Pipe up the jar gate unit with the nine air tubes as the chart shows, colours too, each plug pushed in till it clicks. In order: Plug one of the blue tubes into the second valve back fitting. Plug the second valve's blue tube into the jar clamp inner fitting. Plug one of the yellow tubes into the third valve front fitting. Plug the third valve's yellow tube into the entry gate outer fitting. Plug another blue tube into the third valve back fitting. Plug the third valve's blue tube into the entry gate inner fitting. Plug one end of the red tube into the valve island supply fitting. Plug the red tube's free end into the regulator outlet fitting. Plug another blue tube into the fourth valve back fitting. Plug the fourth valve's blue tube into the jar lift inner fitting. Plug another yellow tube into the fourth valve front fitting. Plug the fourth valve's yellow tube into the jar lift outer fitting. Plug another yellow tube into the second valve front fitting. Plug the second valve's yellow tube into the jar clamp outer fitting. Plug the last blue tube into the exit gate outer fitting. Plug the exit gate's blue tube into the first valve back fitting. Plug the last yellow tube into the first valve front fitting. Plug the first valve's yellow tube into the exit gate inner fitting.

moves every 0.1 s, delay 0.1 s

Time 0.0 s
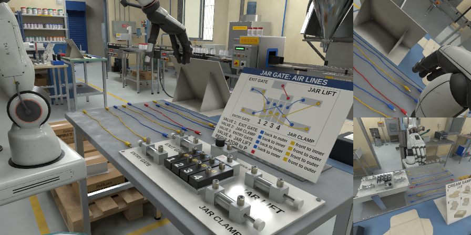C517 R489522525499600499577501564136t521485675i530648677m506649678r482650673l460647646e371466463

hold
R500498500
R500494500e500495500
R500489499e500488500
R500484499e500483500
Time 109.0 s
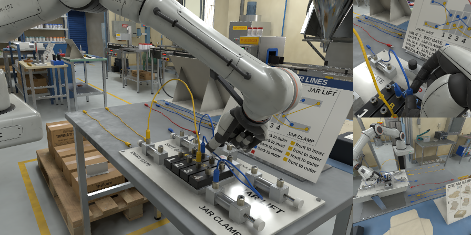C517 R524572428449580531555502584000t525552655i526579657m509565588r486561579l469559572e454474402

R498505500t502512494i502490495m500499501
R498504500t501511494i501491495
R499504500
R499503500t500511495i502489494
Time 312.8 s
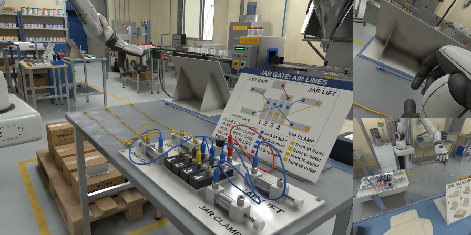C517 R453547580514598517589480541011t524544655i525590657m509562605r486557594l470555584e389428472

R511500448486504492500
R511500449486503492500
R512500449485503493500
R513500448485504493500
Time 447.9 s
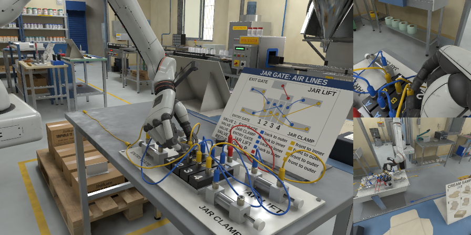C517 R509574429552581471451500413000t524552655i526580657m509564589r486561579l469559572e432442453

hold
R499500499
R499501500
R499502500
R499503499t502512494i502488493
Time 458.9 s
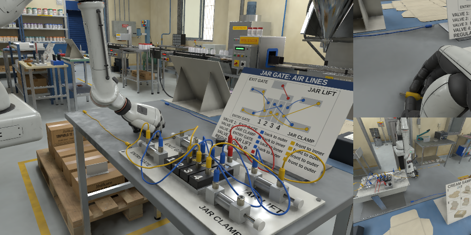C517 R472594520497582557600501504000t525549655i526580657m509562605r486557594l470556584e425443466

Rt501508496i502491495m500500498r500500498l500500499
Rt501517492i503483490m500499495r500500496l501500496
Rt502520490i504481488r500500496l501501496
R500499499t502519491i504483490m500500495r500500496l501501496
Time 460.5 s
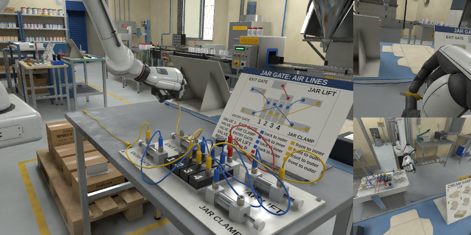C517 R498557517521582553594468512000t525551654i526578656m510564589r485560580l469560572e414427450

R517463470492500488500t502516492i503485491
R516464467492500487500t503519491i504483490
R515465465491501487500t502521489i504481488
R514467465490501487500t503523488i505479487
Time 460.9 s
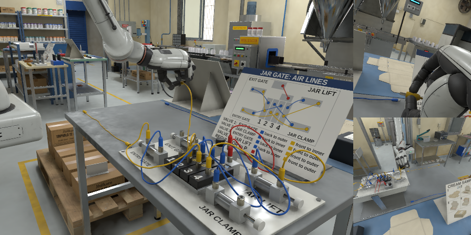C517 R507540502537582543586452518000t525551655i526578656m510564589r486561579l469560572e405420441

R514469463489502488500
R514472460488502489500
R513477458487503490500i505478486
R513482456486504490500
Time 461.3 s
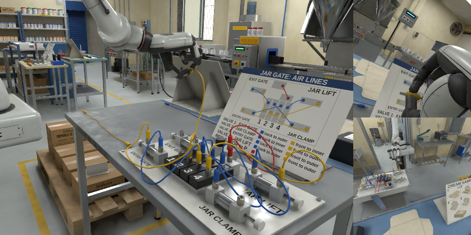C517 R514527485552581528577441525000t525552655i526578657m510564589r486561579l469560572e395416433

R512489454486504492500
R511494452485504493500
R509498451484504494500
R508501451484505496500
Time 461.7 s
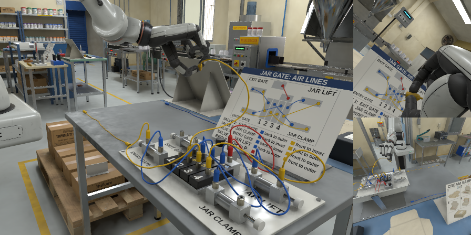C517 R519523463562578507571439535000t525552655i526578657m510564589r486561579l469560572e390415429

R508502452484505497500
R509503451483504497500
R509504451483504498500
R508504451484505498500
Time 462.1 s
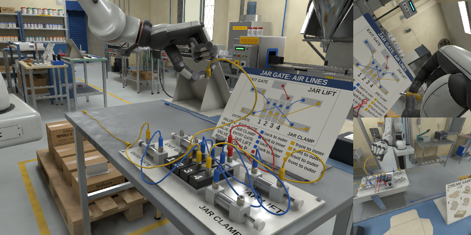C517 R523524440566574485571446546000t525552655i526578657m510564589r486561579l469560572e390414426

R508503451484505499500
R508503451484505500500
R509504450485505500500
R509505450485505500500
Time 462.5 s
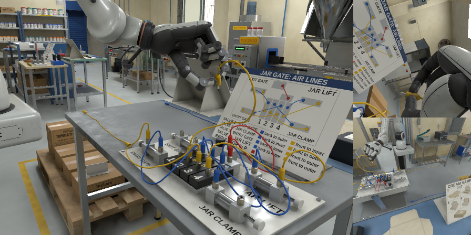C517 R526525417565567464574458553000t525552655i526578657m510564589r486561579l469560572e393415424

R509509452486505501500
R509515454486504503500
R509524458487503504500
R509532463488502506500
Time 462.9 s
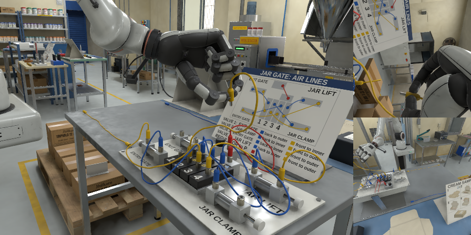C517 R530531395560560447578472556000t525552655i526578657m510564589r486561579l469560572e400417420

R508540471490501507500
R508545478491500507500
R507549483492499508500
R506549487493498508500
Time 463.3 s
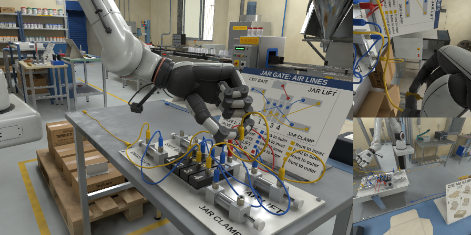C517 R533549382553558438580489559000t525552655i526578657m510564589r486561579l469560572e415424414

R504540492495498506500
R503530495497499504500
R501516498
hold
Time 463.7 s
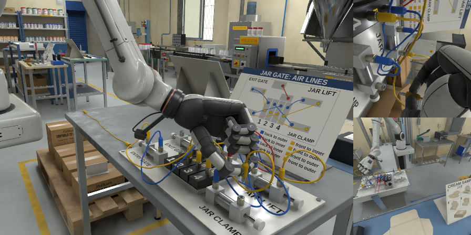C517 R535565378550558435579500561000t525552655i526578657m510564589r486561579l469560572e427433410

hold
Rt502519490i504482489
Rt501515493i503485492m500501498r499501498l500500499
R499499501t501510495i502490494
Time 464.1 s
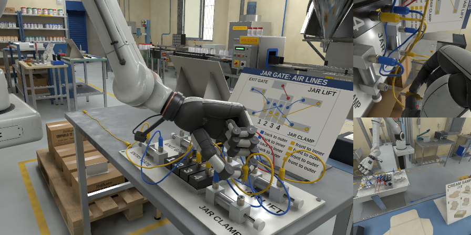C517 R535565378550558435579500561000t525551655i526578657m510564589r486562579l469560572e428434410

Rm500500499r500500499
R499499501m500499501r500500501l501500501
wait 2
R499509503498500496500
R498517504497500493500
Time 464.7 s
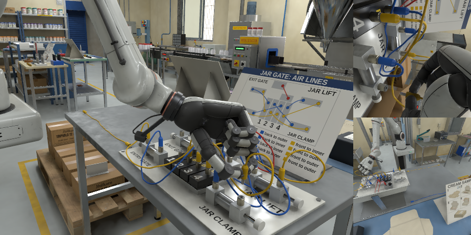C517 R535565378550558435579500561000t525551655i526578656m510564588r485562579l468560572e428434410

R497518503498500495500t501513494i502488493m500500501l501499500
R498512501t502515493i503485492
R499506501t502517491i503483490
Rt502513494i503487493m500500499r500500499
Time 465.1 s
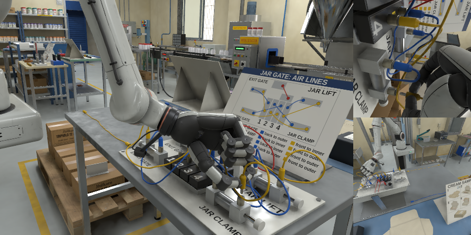C517 R535572379553553434579496561000t525551655i526578656m510564589r485562579l469559572e435440409

Rt501510495i500490494
Rt501513494i498487493
Rt502510495i500490494
Rm500500501
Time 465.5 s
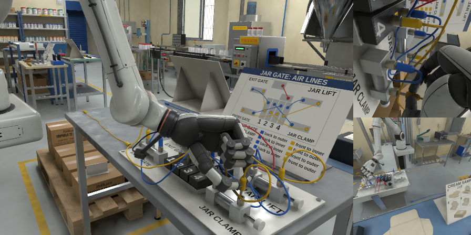C517 R535572379553553434579496561000t524551655i527578657m510564588r486562578l469559572e435440409

R499499500r500500501
R499499499
R499500499
R499502500
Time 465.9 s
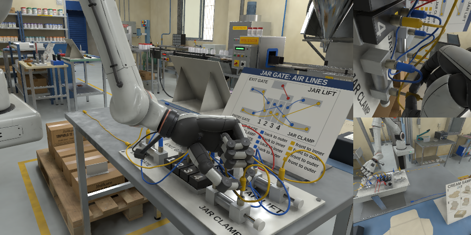C517 R535572379553553434579496561000t525551654i526578657m510564589r486561579l469559572e435440409

R499503501
R499503501
R499502500
R499501500
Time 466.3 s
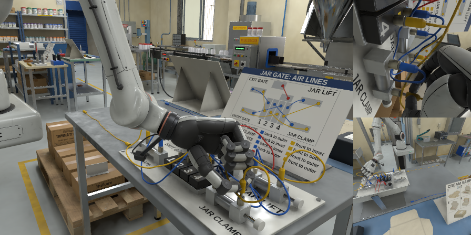C517 R535573379553553434579496561000t524551654i526578657m510564589r486561579l469559572e436441409

Rt502513494i502488493
Rt503515493i503485492
Rt503517491i504483490
R499499500t503521489i504480488
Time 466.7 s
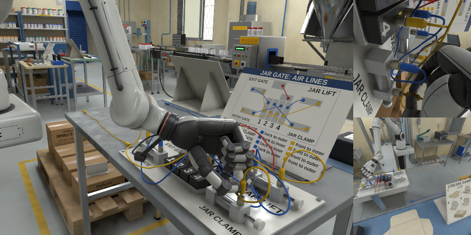C517 R535574379553553434579496561000t524551654i526578657m510564589r486561579l469559572e436442409

R499497500t504523488i505478486
R499496500t503521489i504480487
Rt503517491i504484490m500501499r499501498l500501499
Rt502513494i502487493m500501498
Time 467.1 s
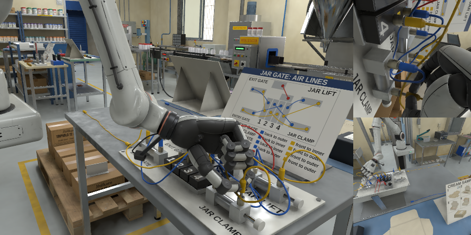C517 R535573379553553434579496561000t524551655i526578657m510564589r486561579l469559572e436441409

Rt502510495i502490494
Rm500499500
R499498501m500499501r500500501l501500501
R499497501
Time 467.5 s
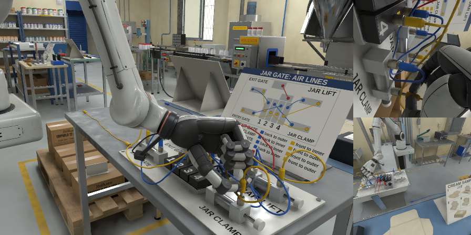C517 R535573379553553434579496561000t525551654i526578657m510564587r485562578l468560571e436441409

R498497500
R496499498
R495500497
R494499496
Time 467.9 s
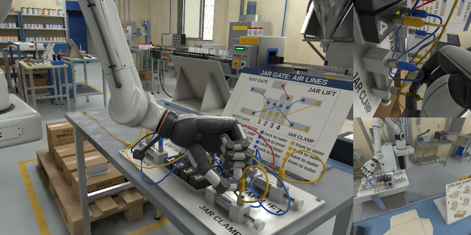C517 R534573378553553434579496561000t525551654i526578657m510564588r485562579l468560572e435440409

R495499497
R497499498
R500499500
R503498503
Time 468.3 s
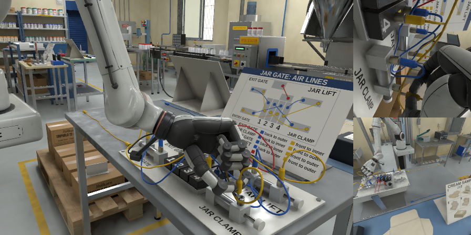C517 R532573377554553434579496561000t525551654i526578657m510564588r485562579l468560572e434440408

R504497505
R504498505
R503498503
R501499502
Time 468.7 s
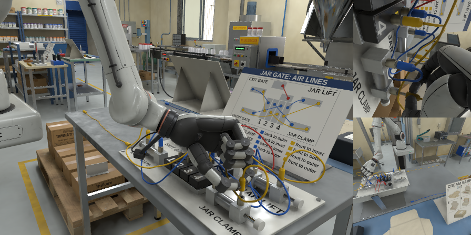C517 R535572379553553434579496561000t525551654i526578657m510564588r485562579l468560572e435440409

hold
hold
hold
R499499500500503499500
R500499500500507499500
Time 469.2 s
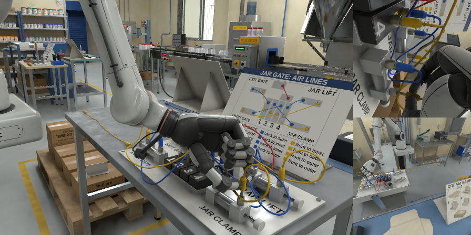C517 R535572379553553434579496561000t525551654i526578657m510564588r485562579l468560572e435440409

R500499501499509500500t502511495i502489494m500500501l501499501
R499499501499509500500t502514493i503486492r500499500
R499499502499509500500t502516492i503484490
R500499501499509500500i503485491r500500499
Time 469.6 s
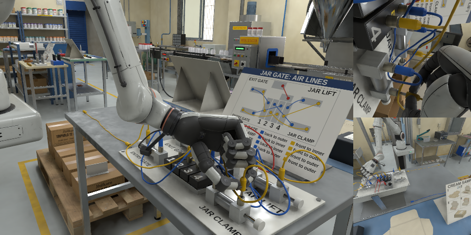C517 R535572379546552428586496551000t525551654i526578657m510564589r485562579l469559572e436441413

R500499501499509500500t502516492i500484490
R499499501500509500500t503519490i497482488
R500498501500508499500t505520489i505480487
R500498501499508499500t505523488i505478486
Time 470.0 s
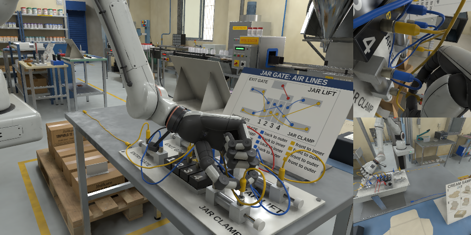C517 R534572379535552422592496539000t524551654i526578657m510564589r486561579l469559572e438442418

R499499501499505500500t504519490i503481488l500501499
Rt504518491i504482489
Ri504483489
Rt504513494i503487492m500501498r500501499
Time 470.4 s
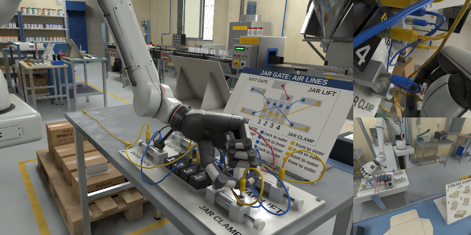C517 R534572379530552420595496532000t524551655i526578657m510564589r486561579l468560571e439443420

Rt503510496i502489494m500501499
hold
R499499499t503510495m500499501
Rr500499501l501499501
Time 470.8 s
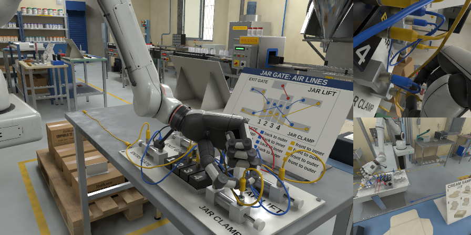C517 R534572379530551420594496533000t524551655i526578657m510565588r486562578l468560571e439443420

hold
hold
R499499501497500501500
R499499501494500503500
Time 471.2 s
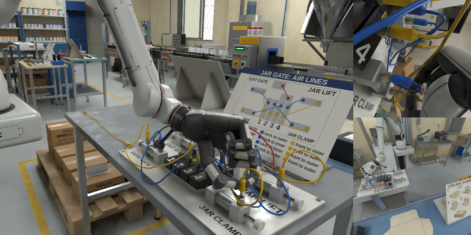C517 R534572378530551419595497533000t525551655i526578657m510564588r486561579l469559572e439443420

R499500501493500503500
R499500501494500503500
hold
hold
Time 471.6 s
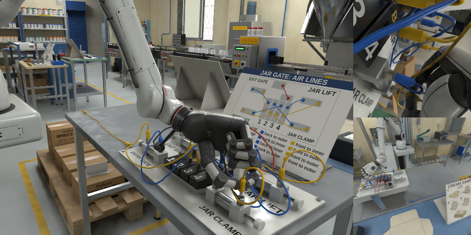C517 R534572378527545415594504533000t525551655i526578657m510564588r486561579l469559572e440444422

hold
R499499500
R500499500
R500501500
R499502500
R499502500
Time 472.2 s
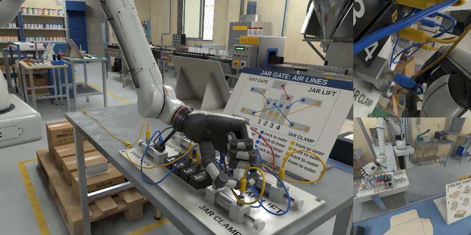C517 R534572378527545415594504533000t525551655i526578657m510564588r486561579l469559572e441445422

R499502500
hold
Rt503511495i503488493
Rt503514494i503486492
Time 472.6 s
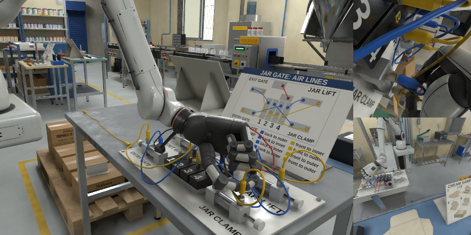C517 R534573378527545415594504533000t524551655i526578657m510564588r486561579l469559572e441445422

Rt503516493i503484490
Rt504518491i503482488
Rt504520489i503479486
R497501501499500500500t504522488i503477484
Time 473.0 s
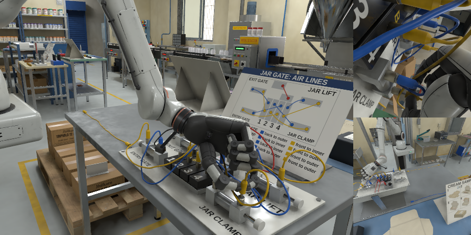C517 R535573378527545415594504533000t525552655i528578657m510564588r486561579l469559572e441445422

Ri505478485
R499500500
hold
hold
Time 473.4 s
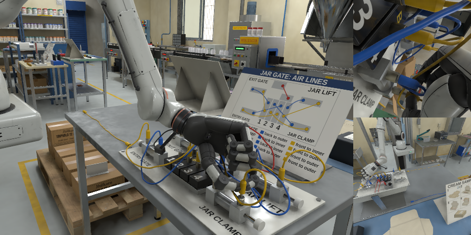C517 R534573378528544415594504533000t524552655i526578657m510564588r486561579l469559572e441446422

R498502500
R498505500
R497508500
R497510499
